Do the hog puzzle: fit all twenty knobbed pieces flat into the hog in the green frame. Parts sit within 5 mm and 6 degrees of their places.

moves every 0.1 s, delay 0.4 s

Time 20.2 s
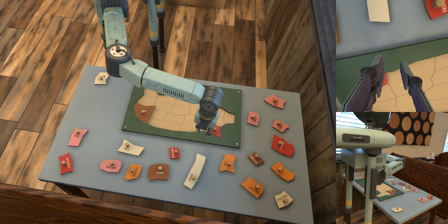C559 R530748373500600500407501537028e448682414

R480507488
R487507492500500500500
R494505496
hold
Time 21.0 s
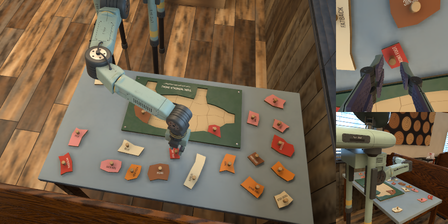C559 R507752359500600500407500536028e435684414

R500517500
R500513500500500500495
R500508500
R500505500
hold
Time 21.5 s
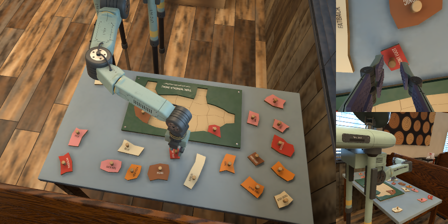C559 R507756359500600500407500536028e436687414

hold
R500499500500500500485
hold
hold
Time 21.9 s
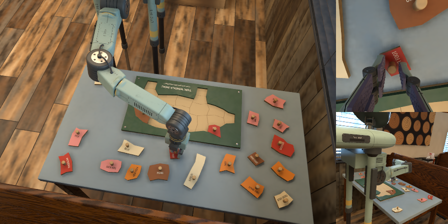C559 R507759359500600500407500536023e436688413

hold
hold
R500500500500500500495
hold
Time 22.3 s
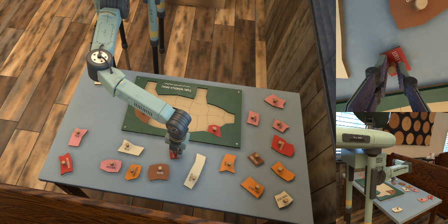C559 R507759359500600500407500536013e436688413

hold
R500485500
R501470503500502500500
R505468511500508500500
R509478522500514500500
R514488534501522500500
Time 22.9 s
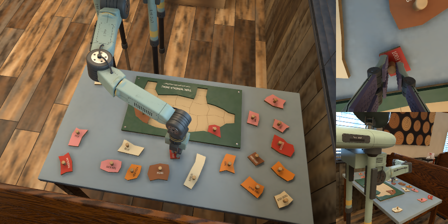C559 R507759359500600500407500536012e436687414

R518492543501529500500
R521496550501534500500
R523499554500536500500
R523501554501537500500
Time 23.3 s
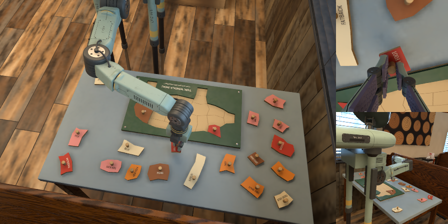C559 R510747365500600499413501549012e433680414

R523500554501537500500
R523500556501538500500
R523500555501537500500
R523500555501538500500
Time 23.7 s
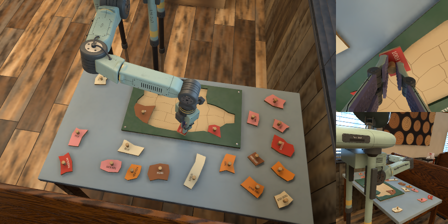C559 R518746384500600499441501581012e433677415

R523500554500537500500e523493502
R521500552500535500500
R520500547500532499500
R516501538501527499500
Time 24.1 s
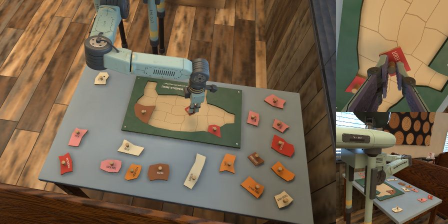C559 R529746410500600500499500600012e441671416

R512502528501520500500
R507506516501511500500
R503511507500505500500
R501517502
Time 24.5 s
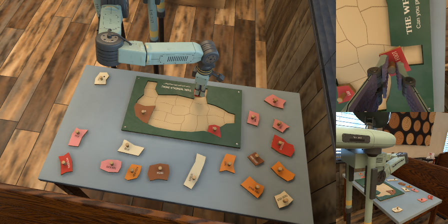C559 R538746431500600499546501589012e451668417

R500520500
R500515499
hold
hold
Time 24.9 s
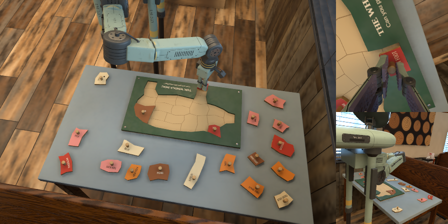C559 R540749437500600500559500581012e454670417

hold
hold
hold
hold
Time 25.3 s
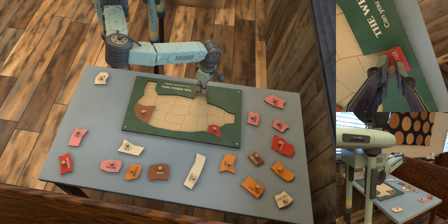C559 R540754437500600500558500581012e455672417

hold
hold
R499501499500501500500
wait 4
R501500501500499500500
hold
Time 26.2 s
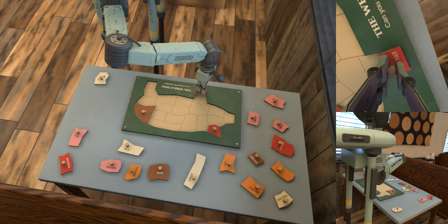C559 R540754437500600500559500581012e455672417

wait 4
R500502499500501500500
R499504499
R500506500
R500506500
R500505500
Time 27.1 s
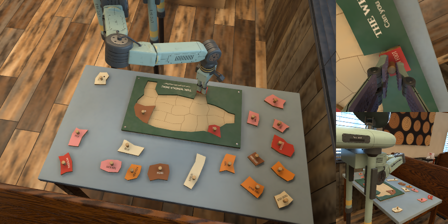C559 R540755437500600500559500581012e455672417

R500503500
hold
hold
R500500500500500500510
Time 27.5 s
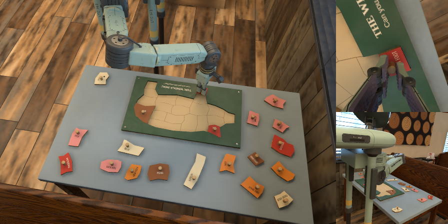C559 R540757437500600500559500581012e455673416

R500500500500500500508
hold
hold
hold
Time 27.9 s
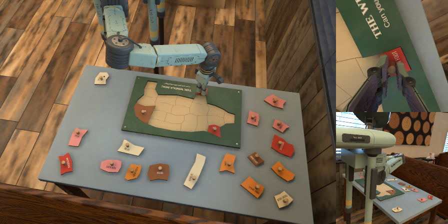C559 R540757437500600500559500581013e455673416

hold
R499487500500500500507
R497475498500499500500
R490475492500495500500
R481487484500492500500
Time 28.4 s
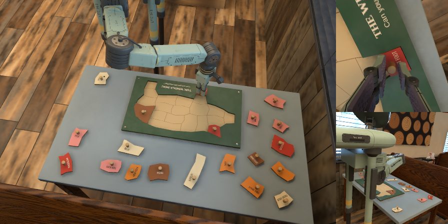C559 R540757437500600500559500581020e455673416

R470494474501488500500
R460497467500484500500
R455498463500481500500
R451500459500479500500
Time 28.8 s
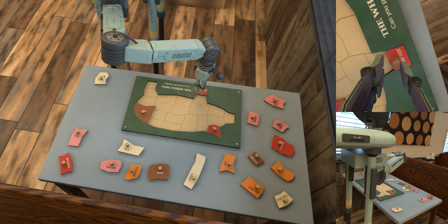C559 R536749433500600500554500584027e449669417

R449501457500479501500
R449501458500479501500
R449500458500479501500
R449500458500479500500
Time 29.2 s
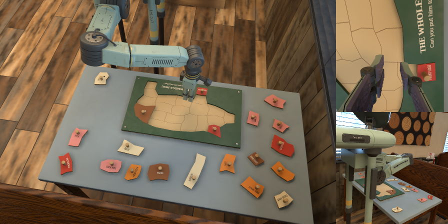C559 R520748420501600500534500594027e434669416

R450500458500479500500
R449500458500479500500
R450500458500479501500
R452500459499479501500
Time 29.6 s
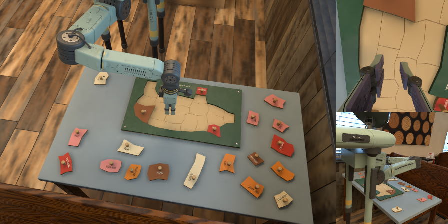C559 R496748401501600500500500600027e409672421

R451501459499479501500
R454502462499481500500
R462505468500484500500
R469506474500487501500
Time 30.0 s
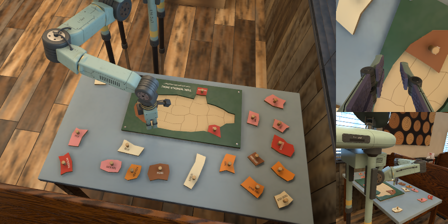C559 R475748383500600501470500596027e397675426

R480507483499491501500
R488506490499495500500
R494504495
R498502498500499500500
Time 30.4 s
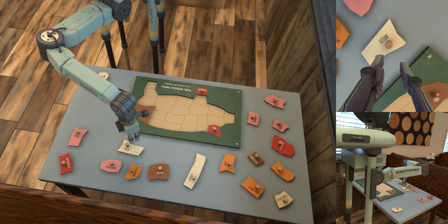C559 R460750370501600501450500587027e392678429

hold
hold
R500507500
R500515500
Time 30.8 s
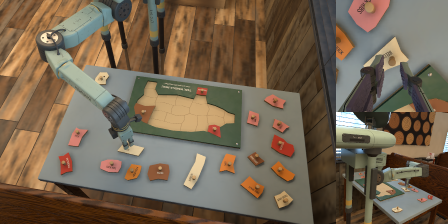C559 R455752366501600500444500583027e390680429

R500517501
R500513501500500500495
R500508500
R500505500
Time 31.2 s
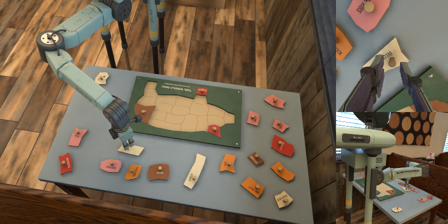C559 R455755366500600500444500583027e391681429

hold
R500500500
R500500500500500500485
hold
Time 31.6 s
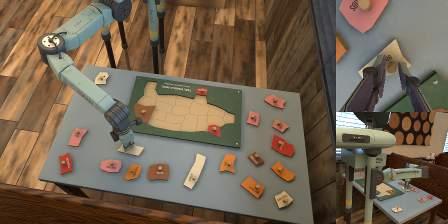C559 R455759366500600500444500583022e391683428

R500500500
hold
hold
R500500500500500500495
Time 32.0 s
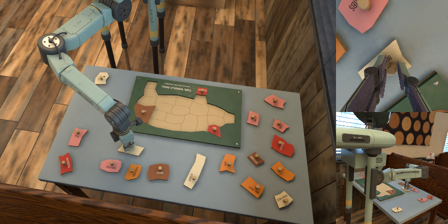C559 R455759367500600500444500583013e391683428

hold
hold
R500484500
R501470501500502500500
R505468506499509500500
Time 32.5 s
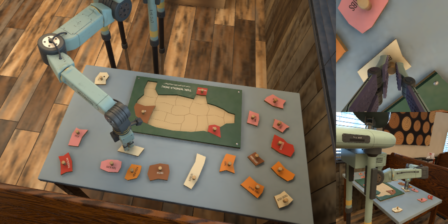C559 R455759367500600500444500583012e391683428

R509478512500516500500
R513487517501524500500
R518492522501531500500
R521497526500537500500
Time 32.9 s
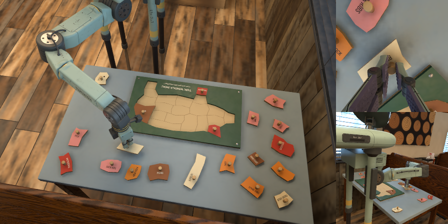C559 R456750368500600500449501586012e390678429

R523499529500540500500
R523500529500541500500
R522500528501540500500
R522500529501541499500
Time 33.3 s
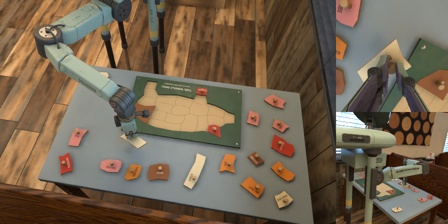C559 R463746376500600500489500599012e391673430

R523500529500541499500
R523500529500541500500
R523500529501541500500
R522500528500541500500
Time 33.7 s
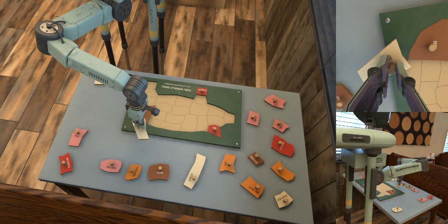C559 R472746388500600500546500589012e393668430

R522500528500541500500e511499494
R523499529500541500500e510507492
R523500528500541499500
R522500529500541500500e516498493
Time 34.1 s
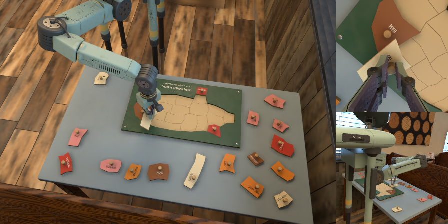C559 R482746401500600500588500547012e399663429

R522499529501540500500e516506491
R521500527501538500500e515503492
R519501524500535500500e518496494
R515500519500528500500
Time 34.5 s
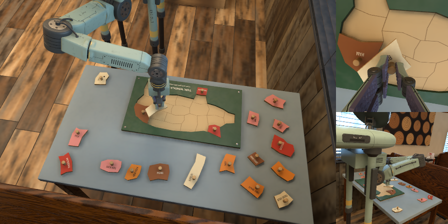C559 R491746413500600499599500489012e405663425

R512501515500521500500
R507506508500513499500
R503512504500506499500
R501518501
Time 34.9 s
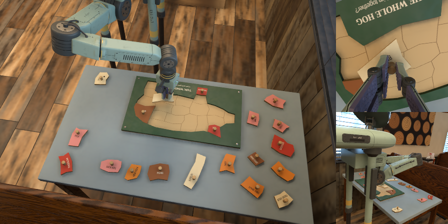C559 R500746423500600500582500443012e412663423

R500520500
R500513500
R500504500500500500500
R500500501
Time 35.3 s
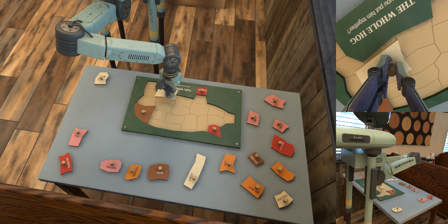C559 R501751425500600500575500434011e415664421

hold
R500500500
R500501499500497500500
R501502498500494500500
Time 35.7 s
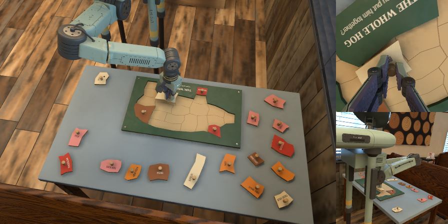C559 R502754425500600500575500434011e415666421

hold
hold
R500500500
hold
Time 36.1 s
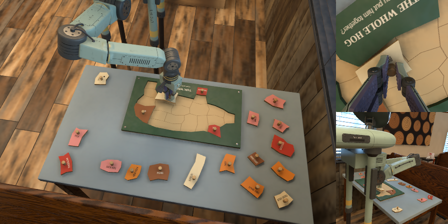C559 R502755425500600500578500437011e415666420

hold
R500501500
R500504500
R500506500
R500506500
R500505501
R501503501
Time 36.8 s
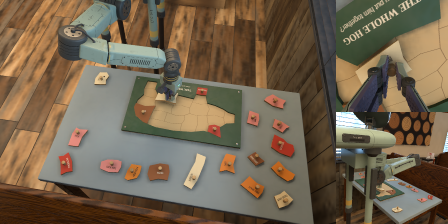C559 R502755425500600500578500438011e415666420

hold
R500501500
hold
hold
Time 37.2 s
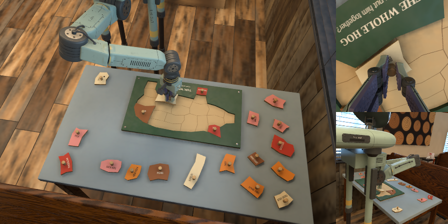C559 R502758425500600500578500438011e416668420

hold
R500499500500500500510
R500499500500500500509
R500500500
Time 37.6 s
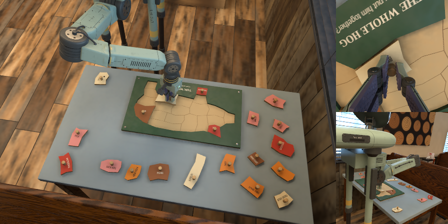C559 R502758425500600500578500438011e416668420

hold
hold
hold
R499486499500500500507
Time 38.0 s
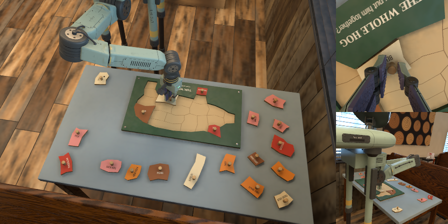C559 R502758425500600500578500438021e416668420

R497474498
R489475493500502500500
R480486486500504501500
R468494477501506500500
R460497470500507500500
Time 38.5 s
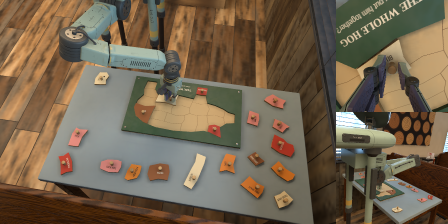C559 R502754425501600500578499438021e415665421

R452498465500509500500
R449499463500510500500
R447500462500511500500
R447501463500510501500
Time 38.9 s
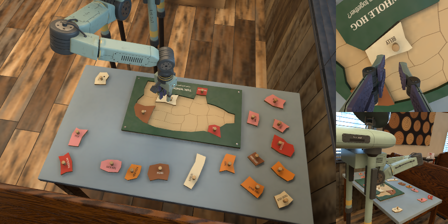C559 R491748418500600500574500433028e402663427

R448500463500510501500
R448500462500510501500
R446500462500510501500e479508515
R447501463499510500500
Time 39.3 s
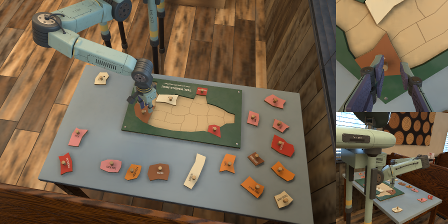C559 R470748402501600500563500423028e387663436

R448501462499511500500
R448500462499510501500
R449500463500510501500
R448500462500510501500
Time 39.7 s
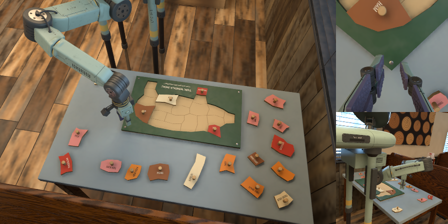C559 R448748387500600501551500414028e378666443

R449500462499510500500
R449500462499510500500
R451501464499510501500
R453502466499509501500
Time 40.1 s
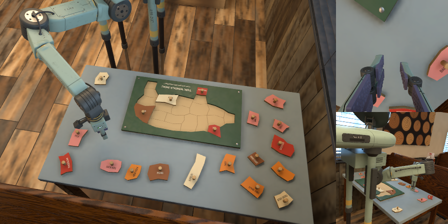C559 R425748371500600501538501407028e376670444

R461505471499508501500
R469507477499506501500
R480507483499504501500
R488506490499503501500
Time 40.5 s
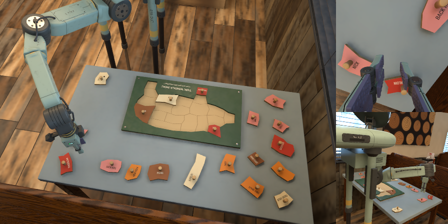C559 R404748356501600501524500403028e378675440

R495504495
R499502498
hold
hold
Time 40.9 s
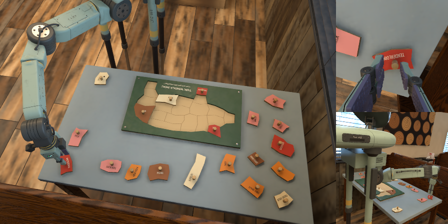C559 R391751347501600500516500401028e381679436

hold
hold
R500507500
R500515500
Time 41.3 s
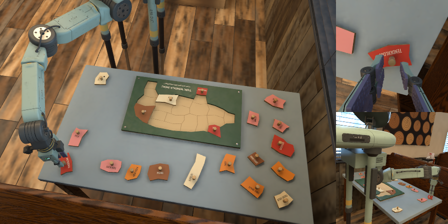C559 R391752346500600500515500401028e381679436

R500517500
R500513499500500500495
R500508500
R500505500
